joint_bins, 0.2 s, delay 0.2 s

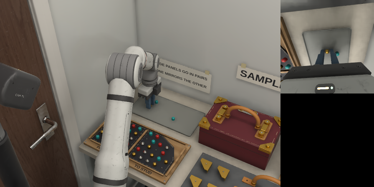R joints -17 38 90 0 53 -70, 624 179 819, 0 0 -100, 100 -4 0, 20. Torso joints 373. Camera -344 -394 1849, 64 41 -65, 50 -86 -5

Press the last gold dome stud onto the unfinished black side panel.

128 128 128 128 128 128 0 128
